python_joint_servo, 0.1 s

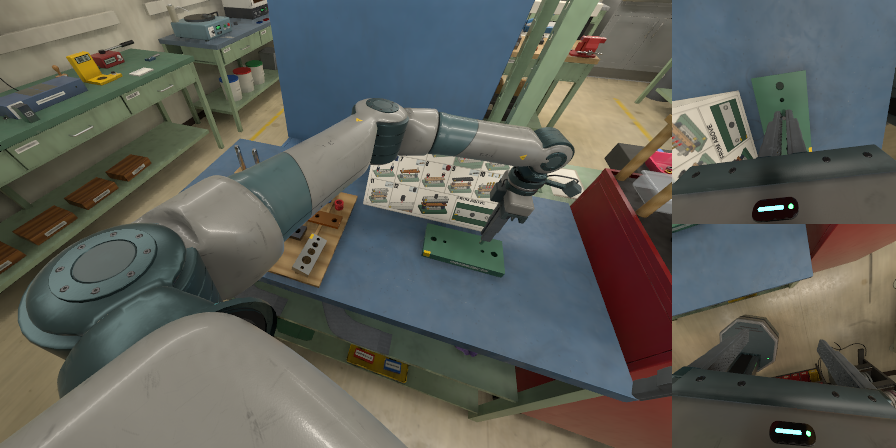R joints 67 54 -49 134 -85 115 -104, 439 -284 232, 0 0 -100, 0 -100 0, 128. L joints 85 12 -93 67 -93 84 -13, 717 44 97, -1 0 -100, -92 -38 1, 9. Torso joints 739. Base. Head 42 48. Camera 115 50 642, 49 45 -75, 67 -74 0
right.servo_j([1.171, 0.935, -0.854, 2.332, -1.477, 2.012, -1.808])
right.gripper.move(0.128)
left.servo_j([1.484, 0.214, -1.628, 1.162, -1.614, 1.471, -0.225])
left.gripper.move(0.009)
torso.move(0.739)
base.move(0.000, 0.000, 0.000)
head.move(0.734, 0.844)

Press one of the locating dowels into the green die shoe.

right.servo_j([1.171, 0.934, -0.854, 2.332, -1.477, 2.012, -1.807])
left.servo_j([1.456, 0.166, -1.637, 1.092, -1.634, 1.441, -0.244])
left.gripper.move(0.000)
